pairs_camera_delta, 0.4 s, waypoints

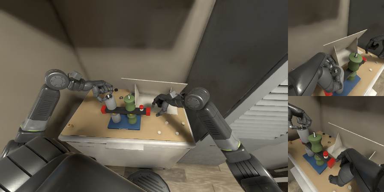R 63 76 524, -48 72 50, -29 -67 68, 32, tips 16 15 124, 15 79 125, 6 43 74, -10 40 66, -22 39 59. L -186 8 519, 49 74 47, -38 66 -65, 17, tips 17 -24 107, 17 -68 108, 6 -45 63, -10 -43 56, -22 -42 51. Base. Head 23 44. Camera 1481, 0 -72 -70

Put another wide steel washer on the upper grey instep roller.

R: position x=+0 y=+0 z=+0 grip=+1 thumb thumb_x=+1 thumb_y=+0 thumb_z=+0 index index_x=+0 index_y=+0 index_z=+0 middle middle_x=+0 middle_y=+0 middle_z=+0 ring ring_x=+0 ring_y=+0 ring_z=+0 little little_x=+0 little_y=+0 little_z=+0 | L: position x=+0 y=+0 z=+0 grip=+3 thumb thumb_x=+0 thumb_y=+3 thumb_z=+0 index index_x=+0 index_y=-3 index_z=+0 middle middle_x=+0 middle_y=+0 middle_z=+0 ring ring_x=+0 ring_y=+0 ring_z=+0 little little_x=+0 little_y=+0 little_z=+0 | base forward=+0 left=+0 turn_left=+0.0
